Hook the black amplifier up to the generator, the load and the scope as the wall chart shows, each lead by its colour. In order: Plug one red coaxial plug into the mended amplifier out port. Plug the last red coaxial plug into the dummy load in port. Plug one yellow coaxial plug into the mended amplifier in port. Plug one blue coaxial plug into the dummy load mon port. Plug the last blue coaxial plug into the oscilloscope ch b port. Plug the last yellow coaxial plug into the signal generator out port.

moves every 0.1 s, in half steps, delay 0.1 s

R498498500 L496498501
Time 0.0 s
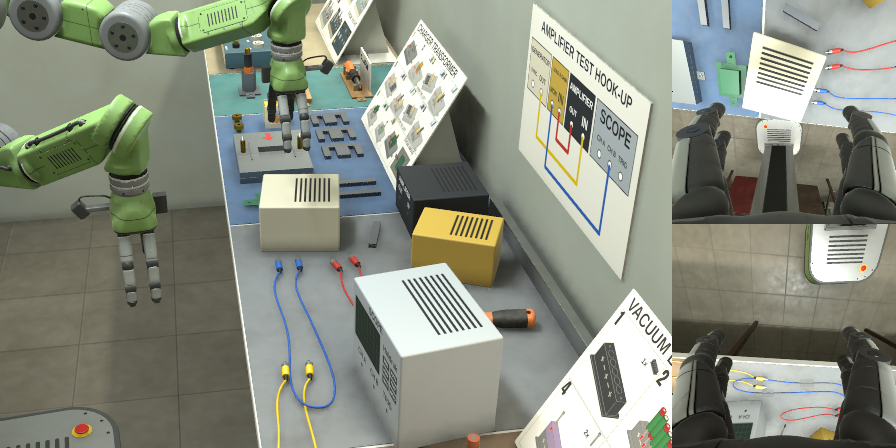C529 R425708583500600500474500596126t518426647i518574647m482574647r482426647e360672614 L480694691500600500526500404126t518574647i518426647m482426647r482574647e405646701

hold
hold
hold
R496498503
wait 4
R499500506500498500500 L493500507t500499500i500501500m500501500r500499500
R507510535500490500500t500506500i500494500m500494500r500506500e496504503 L474502530t500495500i500505500m500505500r500495500
R516518566500478500500t500512500i500489500m500489500r500511500 L453506557500498500500
R519522584500458498500i500489500m500489500r500511500 L437510579500492500500t500495500i500505500m500505500r500495500
R518524586500442498500t500509499i500489499m500489499r500511499 L426512589500488500500t500496500i500504500m500504500r500496500
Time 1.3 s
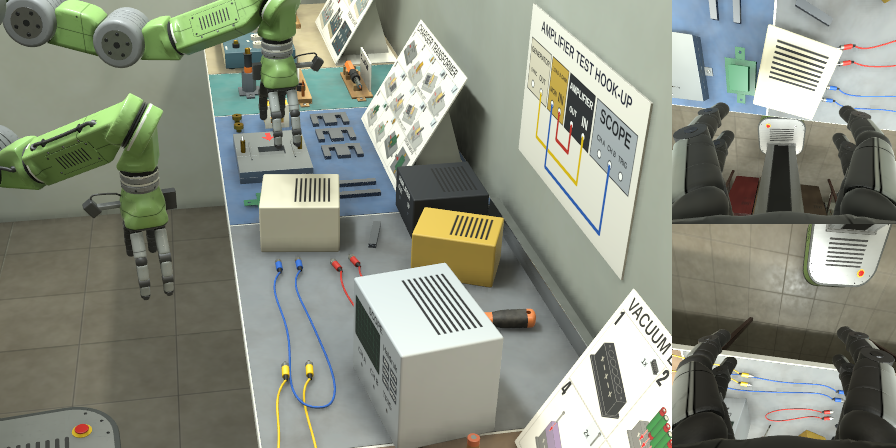C529 R429711595500600500457500590111t518436647i518564647m482564647r482436647e358674615 L471695701500600500529500404122t518569647i518431647m482431647r482569647e397654706

R519520580500434500500t500506500i500489500m500489500r500511500 L425512591500486500500i500505500m500505500r500495500
R517518572502430500500t500506500i500489500m500489500r500511500 L425512589500482502500t500497500i500504500m500504500r500496500
R515520564502430500500t500506500i500488500m500488500r500512500 L426512589500480502500t500497500i500504500m500504500r500496500
R515520560502432500500t500507500i500489499m500489499r500511499 L426512589500480502500i500504500m500504500r500496500
R517516560502432498500t500507500i500489494m500489494r500511494 L426512589500478502500t500497500i500504500m500504500r500496500
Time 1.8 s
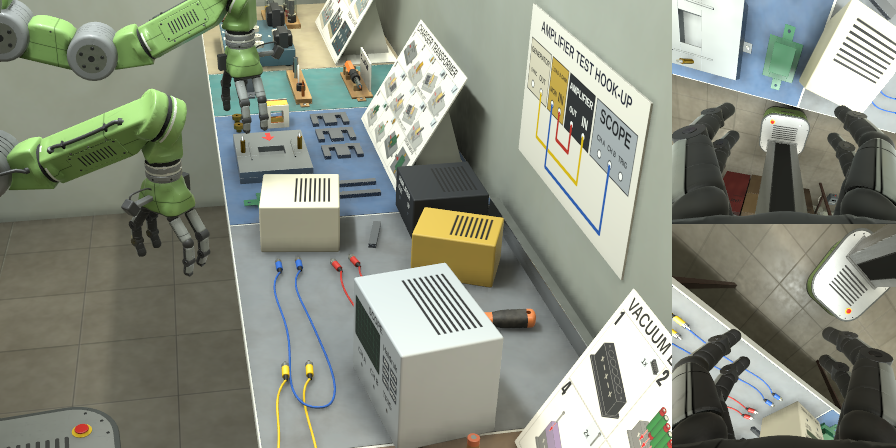C529 R434717614499600499411500546085t518446647i518547647m482547647r482452647e360676615 L452699726501600500544499410110t518564647i518438647m482438647r482562647e379663717

R515516562502432498500t500508500i500488489m500488489r500512489 L427512591500476502500t500497500i500504500m500504500r500496500
R515518564502434500500t500508499i500487485m500487485r500513485 L425512591500476502500t500497500i500504500m500504500r500496500
R516518566502434500500t500509495i500489489m500489489r500511489 L427512591500476502500t500497500i500504500m500504500r500496500
R517520570500432500500t500509492i500490494m500490494r500510494 L426514589500478502500t500497500i500504500m500504500r500496500
R519522574500434498500t500510488i500490498m500490498r500510498 L426514589502478502500t500497500i500504500m500504500r500496500
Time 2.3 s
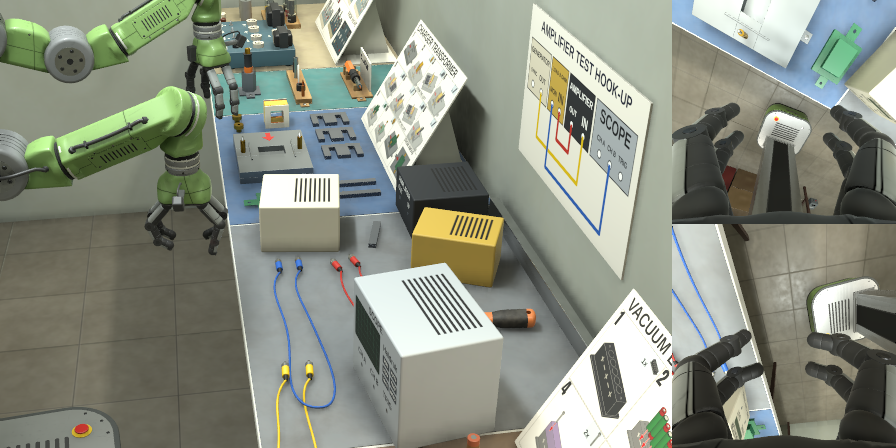C529 R438723632499600499402499483054t518460642i518529631m482529631r482471631e365677617 L432702750501600499562499422099t518559647i518444647m482444647r482557647e365667724

R521522579502444498500t500512488i500494499m500494499r500506499 L426512589502480502500t500497500i500504500m500504500r500496500
R521522579502456500500t500510492i500494500m500494500r500505500 L426512589500482502500t500496500i500504500m500504500r500495500
R518520568502476500500t500508496i500496500m500496500r500504500 L426512589500482502500t500496500i500505500m500505500r500495500
R513514551t500506499r500504500 L428512586502486502500t500496500i500505500m500505500r500495500
R505506525502500498500t500505500i500498500m500498500 L433510579502492500500t500497500i500505500m500505500r500495500
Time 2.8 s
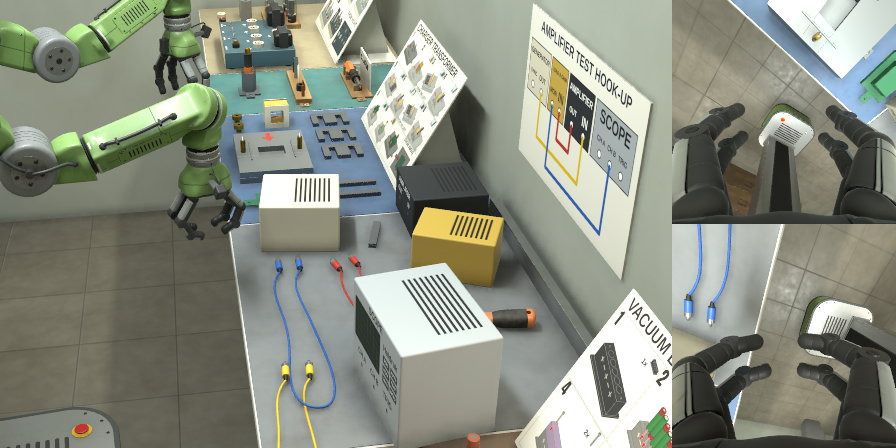C529 R444729652500600499413499451031t518474631i518521631m482521631r482479631e374678622 L412706774500600499575499434088t518553647i518450647m482450647r482550647e355669729

Rt500506500 L439508570502496500500t500497500i500505500m500505500r500495500
Rt500505499i500495498m500495498r500505498 L450506555t500496500i500505500m500505500r500495500
Rt500502500i500499500m500499500r500501500 L463504540500498502500t500496500i500505500m500505500r500495500
Rt500502498i500496498m500496498r500504498 L482502520t500496500i500505500m500505500r500495500
Rt500501500i500502501m500502501r500498501 L495500505t500496500i500505500m500505500r500495500
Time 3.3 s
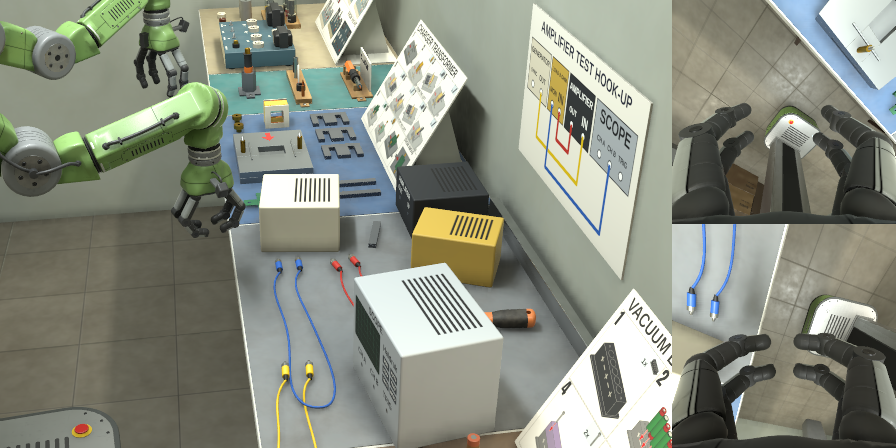C529 R444729653500600500413500451022t518480630i518518630m482518630r482483630e374678622 L401708788500600499576499436076t518548647i518456647m482456647r482543647e352669734

Lt500496500i500505500m500505500r500495500
Rt500500501 Lt500496500i500505500m500505500r500495500
Lt500496500i500505500m500505500r500495500
Lt500495500i500505500m500505500r500495500
L497498496t500495500i500505500m500505500r500495500
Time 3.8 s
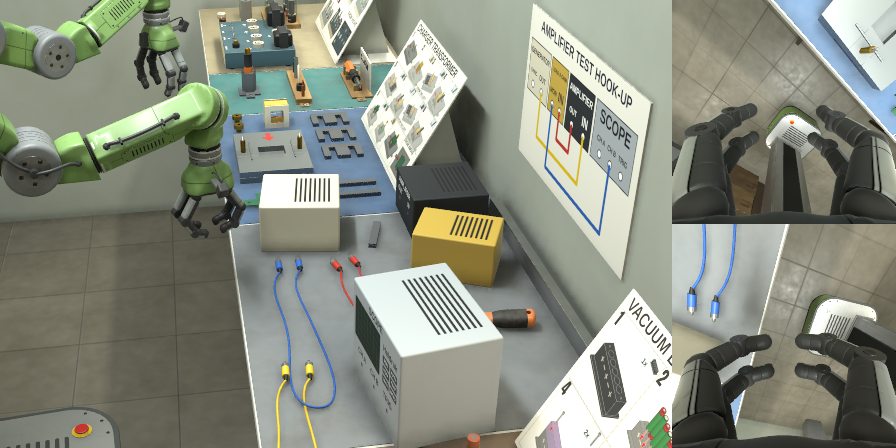C529 R444729653500600500413500451023t518481630i518519631m482519631r482481631e374678622 L401708788500600500576500435063t518542647i518463647m482463647r482536647e352669734

R497498496 L497496496t500495500i500505500m500505500r500495500
Lt500495500i500505500m500505500r500495500
Lt500495500i500505500m500505500r500495500
Lt500495500i500505500m500505500r500495500
Lt500495500i500505500m500505500r500495500
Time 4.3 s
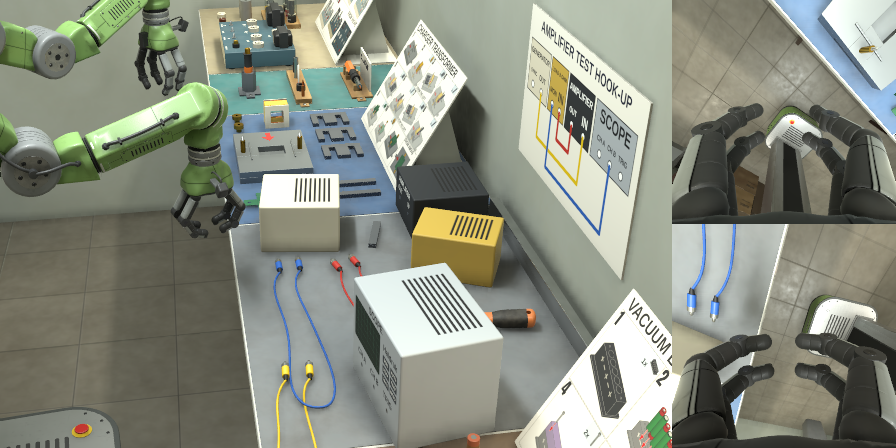C529 R444729652500600500413500451023t518481630i518519631m482519631r482481631e374678622 L401707788500600500576500435048t518534647i518470647m482470647r482530647e352669733

Lt500495500i500505500m500505500r500495500
Lt500495500i500505500m500505500r500495500
Lt500494500i500505500m500505500r500495500
Lt500494500i500505500m500505500r500495500
Lt500494500i500505500m500505500r500495500
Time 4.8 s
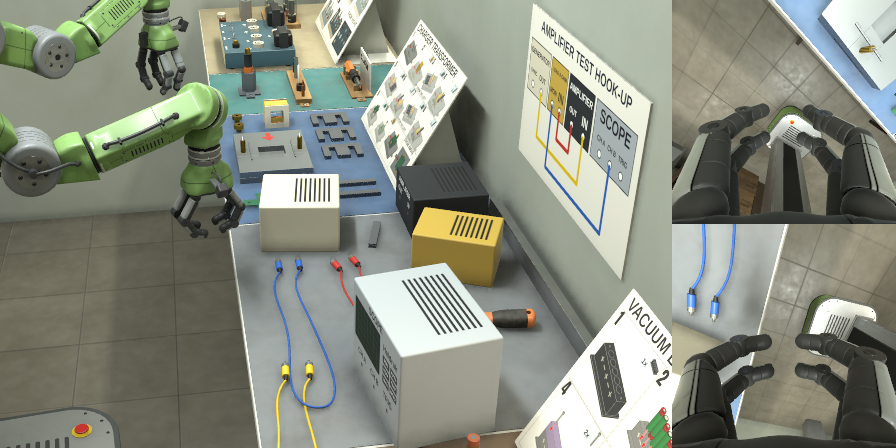C529 R444729652500600500413500451023t518481630i518519631m482519631r482481631e374678622 L401707788500600500576500435033t518526647i518477647m482477647r482523647e352669733

Lt500494500i500505500m500505500r500495500
Lt500494500i500505500m500505500r500495500
Lt500494500i500505500m500505500r500495500
Lt500494500i500505500m500505500r500495500
Lt500494500i500505500m500505500r500495500
